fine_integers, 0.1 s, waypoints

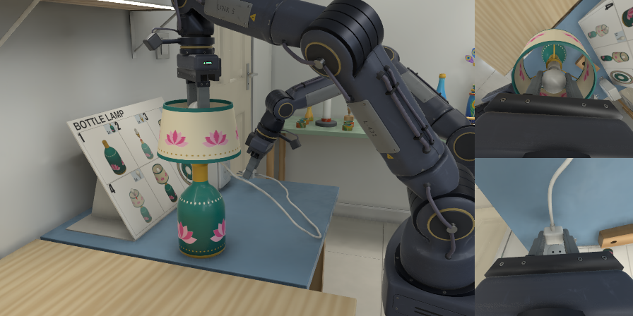R 611 -39 57, 38 10 -92, -26 97 0, 35. L 504 316 290, 0 0 -100, 86 -50 0, 43. Camera -24 948 440, 54 -79 -28, -83 -56 -1
61062,-3893,5690,-3551,27172,699,3484,50372,31579,28954,-27202,-15626,-16,4301

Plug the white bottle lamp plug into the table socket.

61065,-3906,5691,-3554,27175,699,0,50451,31507,27988,-29039,-12000,74,3302
